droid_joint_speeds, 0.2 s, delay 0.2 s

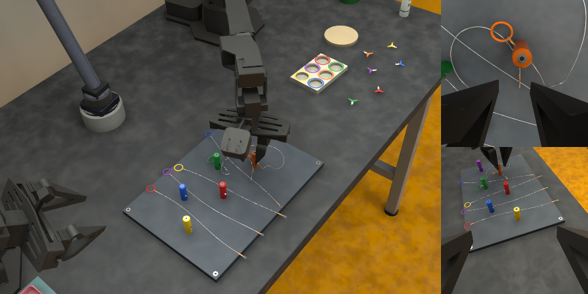R joints -4 -30 138 58 66 89, 306 -329 193, 30 76 -58, 91 -40 -6, 66. L joints 53 51 41 2 85 -24, 401 0 49, 0 -7 -100, 97 23 -1, 25. Camera 759 -598 819, -40 56 -72, 85 52 -7

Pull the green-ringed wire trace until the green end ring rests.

[0.00, 0.00, 0.00, 0.00, 0.00, 0.00, 0.00, 0.04, 0.06, -0.02, -0.19, 0.01, 0.18, 0.80]
